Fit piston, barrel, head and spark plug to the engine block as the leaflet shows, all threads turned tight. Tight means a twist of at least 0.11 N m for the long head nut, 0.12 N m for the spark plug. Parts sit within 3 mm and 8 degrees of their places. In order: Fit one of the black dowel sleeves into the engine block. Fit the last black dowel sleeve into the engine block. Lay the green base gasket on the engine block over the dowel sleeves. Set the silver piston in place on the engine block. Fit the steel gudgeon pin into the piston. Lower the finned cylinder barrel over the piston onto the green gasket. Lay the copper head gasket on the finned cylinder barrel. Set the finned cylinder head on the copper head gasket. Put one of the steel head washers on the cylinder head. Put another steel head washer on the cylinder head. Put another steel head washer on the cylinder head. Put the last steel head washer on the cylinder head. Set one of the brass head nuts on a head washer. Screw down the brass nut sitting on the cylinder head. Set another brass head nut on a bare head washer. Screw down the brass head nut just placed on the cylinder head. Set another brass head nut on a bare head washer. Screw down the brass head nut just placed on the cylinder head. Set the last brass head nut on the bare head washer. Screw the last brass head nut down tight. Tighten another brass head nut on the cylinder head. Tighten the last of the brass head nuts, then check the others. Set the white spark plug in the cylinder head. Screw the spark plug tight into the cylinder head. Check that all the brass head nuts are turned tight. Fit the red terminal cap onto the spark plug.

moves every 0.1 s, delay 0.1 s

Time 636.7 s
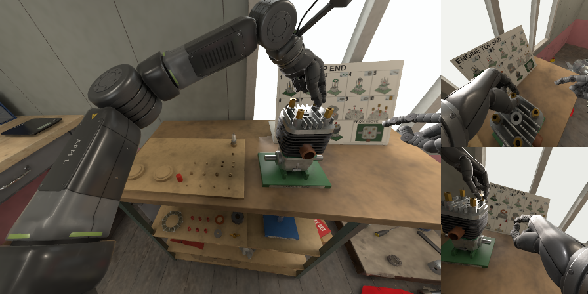C539 R591555306468582547530462587000t533578594i529610621m505540564r490538559l478537555e623518188 L562539340540586469439500421000t514464623i519443625m507455563r490457556l478458551e453522319 E525530

Lt498503499i499498499m500501502r500501501l500501501
Lt501507500i498493499m500501505r500502504
L497499500t503509501i498492499m499500506l501502505
Lt503505501i498493500m499500506r500501507l501501504
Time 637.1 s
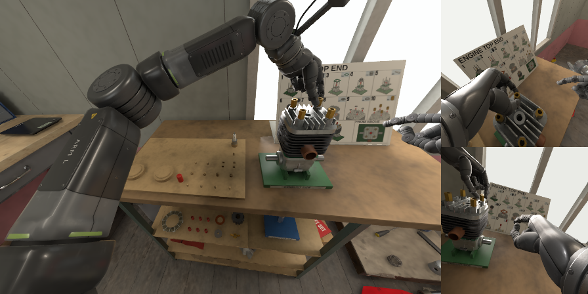C539 R591555306468582547530462587000t533578594i529610621m505540564r490538559l478537555e624519187 L562539341540587470440500420007t512469623i517438625m507456565r490458558l478459552e453522319 E525530

Li499497501m500500502
Li499500501m500500502r500500504l500500502
Lm500500502r500500502
Lr500500502l500500502
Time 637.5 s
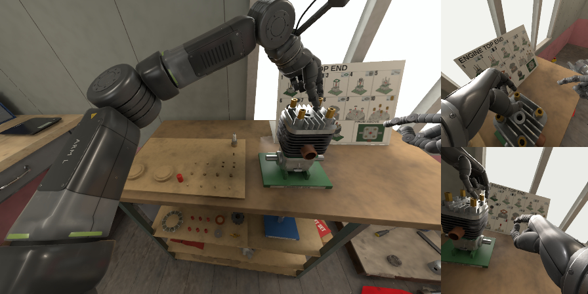C539 R591555305468582547530462587000t533578594i529610621m505540564r490538559l478537555e624519187 L562539341540587470440500420016t515474624i515431626m506456570r490460565l478460556e453522319 E525530

Lm500500502
Lm500500502l500500502
hold
L499493499m500500502
L498488499
L498485499l501501501
